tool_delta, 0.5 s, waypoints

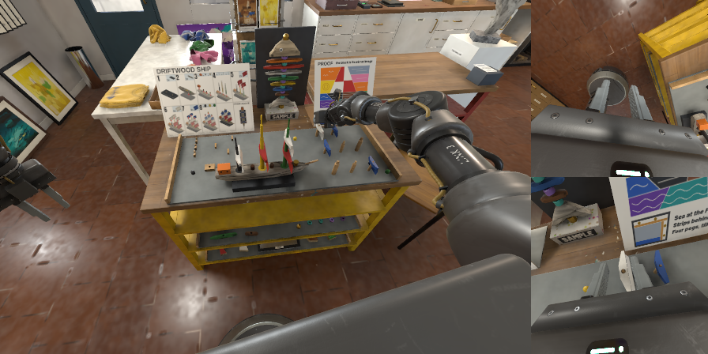R 246 546 798, -10 65 76, 99 1 13, 39. L -530 453 275, 11 99 -8, 55 0 84, 35. Base. Camera 1454, 0 76 64, 100 0 0

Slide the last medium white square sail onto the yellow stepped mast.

R476502520500500500500 L500500500 B500500500
